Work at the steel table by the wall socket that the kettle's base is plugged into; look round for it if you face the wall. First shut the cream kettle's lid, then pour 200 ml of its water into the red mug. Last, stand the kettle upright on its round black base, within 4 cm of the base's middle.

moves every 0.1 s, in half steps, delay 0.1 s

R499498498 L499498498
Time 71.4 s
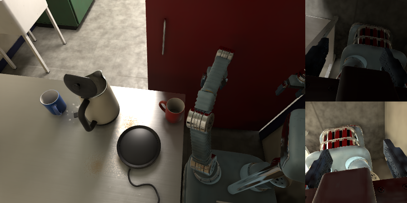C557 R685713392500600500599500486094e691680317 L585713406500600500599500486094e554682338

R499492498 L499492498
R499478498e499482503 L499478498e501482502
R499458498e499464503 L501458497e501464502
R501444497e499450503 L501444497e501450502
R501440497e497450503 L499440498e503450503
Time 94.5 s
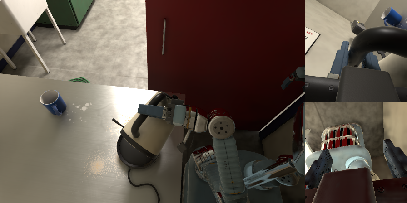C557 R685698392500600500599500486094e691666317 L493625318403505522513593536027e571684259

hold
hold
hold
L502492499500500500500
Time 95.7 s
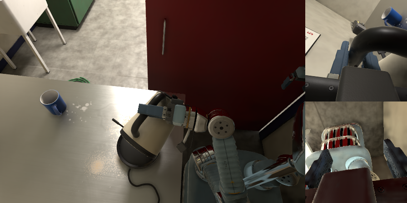C557 R685698392500600500599500486094e691666317 L493626318403504522512593535027e571684259

hold
hold
hold
hold
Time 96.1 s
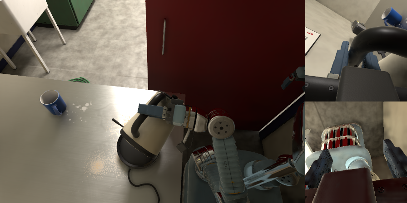C557 R685698392500600500599500486094e691666317 L493626318403504522512593535027e571684259

hold
hold
hold
hold
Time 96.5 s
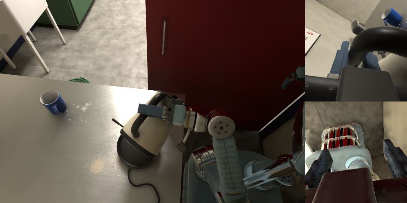C557 R685698392500600500599500486094e691666317 L493626318403504522512593535027e571684259

hold
hold
hold
hold
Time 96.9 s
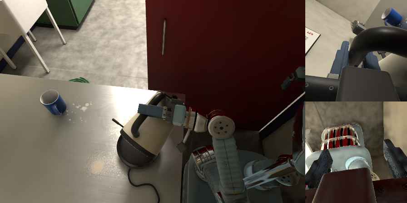C557 R685698392500600500599500486094e691666317 L493626318403504522512593535027e571684259

hold
hold
hold
hold
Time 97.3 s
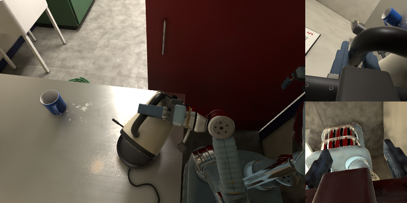C557 R685698392500600500599500486094e691666317 L493626318403504522512593535027e571684259

hold
hold
hold
hold
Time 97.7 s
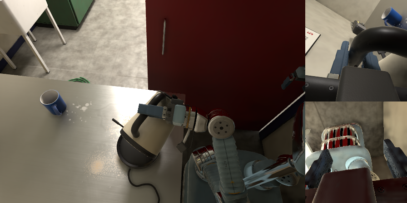C557 R685698392500600500599500486094e691666317 L493626318403504522512593535027e571684259

hold
hold
hold
hold
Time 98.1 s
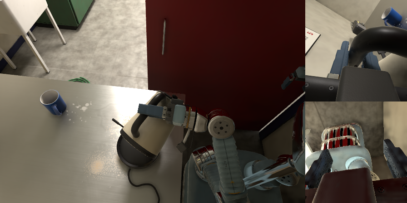C557 R685698392500600500599500486094e691666317 L493626318403504522512593535027e571684259

hold
hold
hold
hold
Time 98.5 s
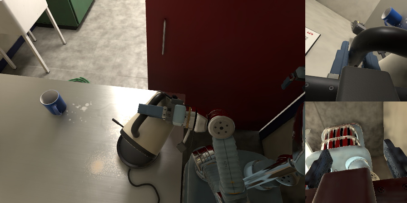C557 R685698392500600500599500486094e691666317 L493626318403504522512593535027e571684259

hold
hold
hold
hold
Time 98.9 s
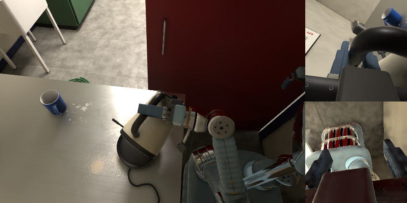C557 R685698392500600500599500486094e691666317 L493626318403504522512593535027e571684259

hold
hold
hold
hold
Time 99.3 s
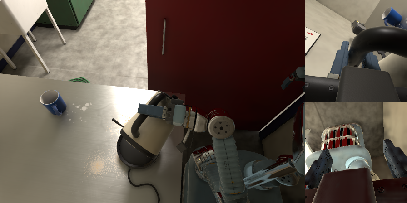C557 R685698392500600500599500486094e691666317 L493626318403504522512593535027e571684259

hold
hold
hold
hold
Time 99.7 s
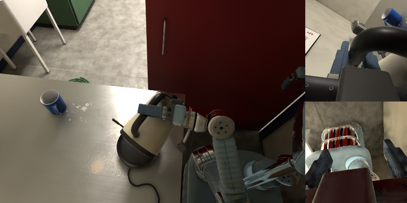C557 R685698392500600500599500486094e691666317 L493626318403504522512593535027e571684259

hold
hold
hold
hold
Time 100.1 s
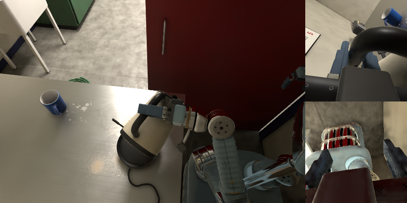C557 R685698392500600500599500486094e691666317 L493626318403504522512593535027e571684259

hold
hold
hold
hold
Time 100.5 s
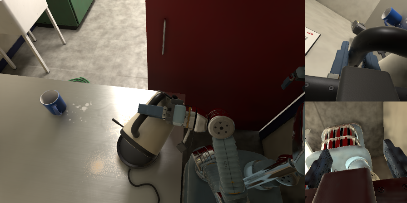C557 R685698392500600500599500486094e691666317 L493626318403504522512593535027e571684259

hold
hold
hold
hold
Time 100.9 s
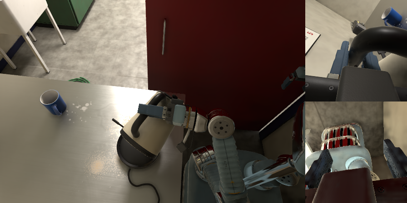C557 R685698392500600500599500486094e691666317 L493626318403504522512593535027e571684259

hold
hold
hold
hold
